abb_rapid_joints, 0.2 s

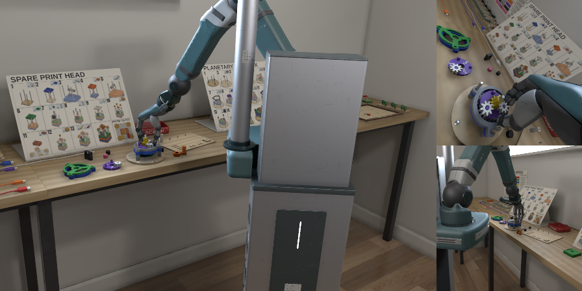R joints -65 28 121 -6 0, 263 479 63, 0 0 -100, 42 91 0, 30, tips 15 23 124, 23 66 124, 6 69 125. Torso joints 610. Base. Camera -1191 221 558, 94 1 -33, 2 -100 4
MoveAbsJ [-65.4,27.9,120.9,-5.8,-0.1], vmax, fine, tool0;
g_MoveTo 29.7;
Set_thumb [15.3,22.6,124.2];
Set_index [23.2,66.0,124.3];
Set_middle [6.4,68.5,125.0];
Set_torso [609.5];
Set_base [0.0,0.0,0.0];

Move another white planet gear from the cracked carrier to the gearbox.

MoveAbsJ [-65.2,27.4,120.4,-4.7,0.1], vmax, fine, tool0;
g_MoveTo 35.1;
Set_thumb [15.8,22.1,123.7];
Set_index [23.8,75.8,125.4];
Set_middle [6.4,69.2,125.1];
